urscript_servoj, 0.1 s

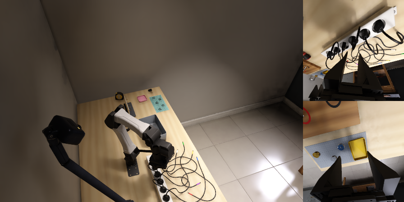R joints 0 26 71 84 88 -3, 398 -298 127, -2 3 -100, -5 100 3, 75. L joints 47 -21 119 68 92 6, 190 161 129, 19 -15 -97, 66 75 1, 32. Camera 55 -436 1129, 15 74 -65, 97 -23 -3
servoj([-0.0030, 0.4517, 1.2470, 1.4592, 1.5390, -0.0520]) # right
rq_move(0) # right
servoj([0.8280, -0.3743, 2.0825, 1.1909, 1.6062, 0.1065]) # left
rq_move(145) # left

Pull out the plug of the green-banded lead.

servoj([0.8321, -0.3664, 2.1541, 1.1125, 1.6048, 0.1141]) # left
